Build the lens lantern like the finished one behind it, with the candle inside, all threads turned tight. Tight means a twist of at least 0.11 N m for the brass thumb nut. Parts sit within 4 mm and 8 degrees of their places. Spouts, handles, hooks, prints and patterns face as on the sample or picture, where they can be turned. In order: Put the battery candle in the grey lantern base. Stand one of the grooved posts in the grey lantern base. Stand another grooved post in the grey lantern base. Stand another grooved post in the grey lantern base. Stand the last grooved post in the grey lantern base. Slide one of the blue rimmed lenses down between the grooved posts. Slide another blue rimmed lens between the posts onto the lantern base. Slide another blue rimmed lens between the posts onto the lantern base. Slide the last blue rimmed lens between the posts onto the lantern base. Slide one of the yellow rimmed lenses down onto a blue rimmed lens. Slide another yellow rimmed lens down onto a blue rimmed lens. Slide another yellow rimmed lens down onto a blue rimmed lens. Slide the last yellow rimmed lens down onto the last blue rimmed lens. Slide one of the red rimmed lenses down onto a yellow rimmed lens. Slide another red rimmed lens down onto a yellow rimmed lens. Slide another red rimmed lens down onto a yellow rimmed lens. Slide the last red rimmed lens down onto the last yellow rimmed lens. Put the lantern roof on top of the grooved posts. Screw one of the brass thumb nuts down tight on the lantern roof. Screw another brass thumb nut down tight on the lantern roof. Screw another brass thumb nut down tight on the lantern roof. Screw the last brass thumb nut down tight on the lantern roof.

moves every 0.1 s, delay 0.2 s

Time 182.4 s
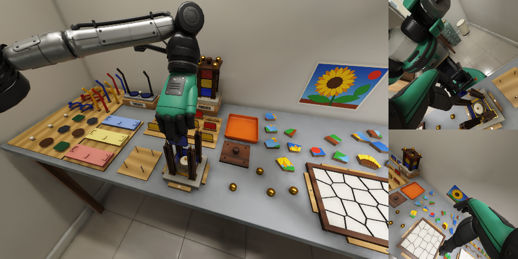C543 R602514296500600500513500599096t515488623i521606624m504606625r487607622l472604602e628526220 L487567311504600502526497597000t516463624i524448625m507448625r490457556l478459551e423523296 E509533

L500510500
L500509500
L500506499
hold
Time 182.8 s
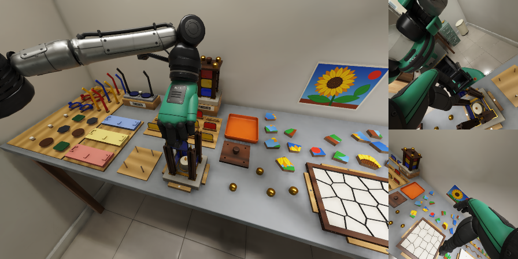C543 R602514296500600500513500599096t515488623i521606624m504606625r487607622l472604602e628526220 L487571311504600502526497596000t516463624i524448625m507448625r490457556l478459551e423525296 E509533

L500500500
hold
Li499505498m499506497
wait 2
L500499500
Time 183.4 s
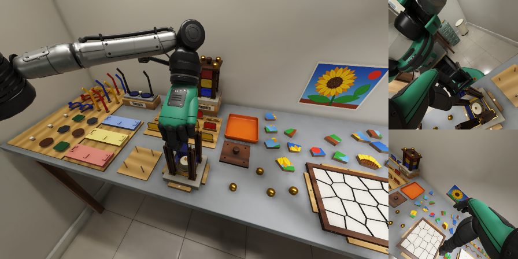C543 R602514296500600500513500599096t515488623i521606624m504606625r487607622l472604602e628526220 L487571311504600502526497596000t516463624i524448625m507448625r490457556l478459551e423525296 E509533

hold
hold
L500499500
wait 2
L500509499503501499500t502492498i498504499m499505498
L500518498507501498500t502494498
L498524497517500495500i499504499e481500493
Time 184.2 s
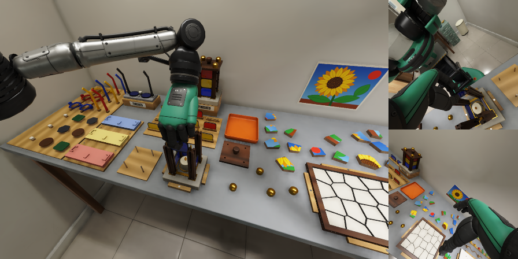C543 R602514296500600500513500599096t515488623i521606624m504606625r487607622l472604602e628526220 L487571311504600503526496596000t516463624i524448625m507448625r490457556l478459551e422525296 E509533

L498525495527499492500t501495498m500504498l500500501e470496487
L497527494528500491500
L498530495523500493500i499503499m500503499r500500501l501500501
L499535498513500496500t501494498
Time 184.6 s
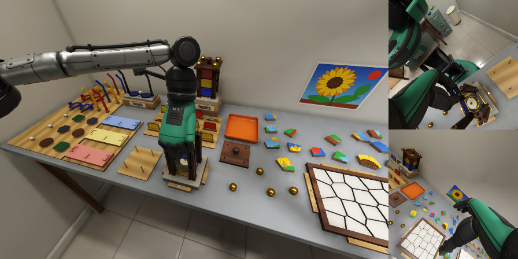C543 R602514296500600500513500599096t515488623i521606624m504606625r487607622l472604602e628526220 L487583311512593534525464590002t516465624i524448626m507448625r490457556l478458551e413526292 E509533

L500536500i499502499r500501501l501500501
L500532501
L500524501r500501501
L500513501l500501501
